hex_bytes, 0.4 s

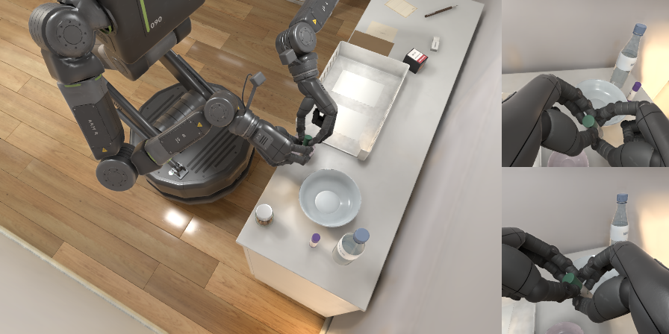R 93 770 397, 70 70 14, 43 -26 -87, 11, tips 15 31 124, 24 57 126, 6 59 125, -10 43 56, -22 42 51. L 102 748 414, -30 71 -63, -89 2 45, 11, tips 15 -32 124, 24 -58 125, 6 -57 125, -10 -40 63, -21 -40 57. Camera 880, -4 91 42, 100 5 0

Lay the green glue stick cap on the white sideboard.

800800800800800800FFF80180F80080080080080080080080080080080080080081A8007AC800800800FFF8007E57EC7FC8117F080280D7F48027FA7DA7FA8047DD
